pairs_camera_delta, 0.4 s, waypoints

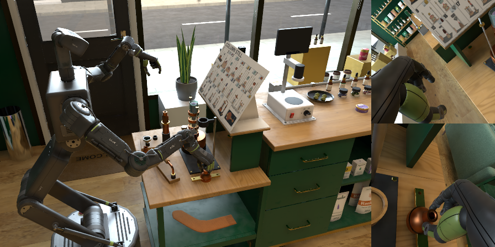R 102 236 1624, 1 86 50, 97 12 -21, 12, tips 15 27 124, 15 65 126, 6 43 74, -10 40 66, -21 39 60. L -184 -296 1889, 18 84 51, -98 21 0, 31, tips 15 -15 124, 15 -78 125, 6 -43 74, -10 -40 66, -21 -39 59. Base. Camera 1074, -1 -86 -50

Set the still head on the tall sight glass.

R: position x=+0 y=+0 z=+0 grip=-12 thumb thumb_x=+2 thumb_y=+19 thumb_z=-6 index index_x=+3 index_y=-22 index_z=-7 middle middle_x=+0 middle_y=+0 middle_z=-3 ring ring_x=+0 ring_y=+0 ring_z=-3 little little_x=+1 little_y=+0 little_z=-3 | L: position x=+0 y=+0 z=+0 thumb thumb_x=+0 thumb_y=+0 thumb_z=+0 index index_x=+0 index_y=-1 index_z=+0 middle middle_x=+0 middle_y=+0 middle_z=-1 ring ring_x=+0 ring_y=+0 ring_z=+0 little little_x=+0 little_y=+0 little_z=+0 | base forward=+0 left=+0 turn_left=+0.0
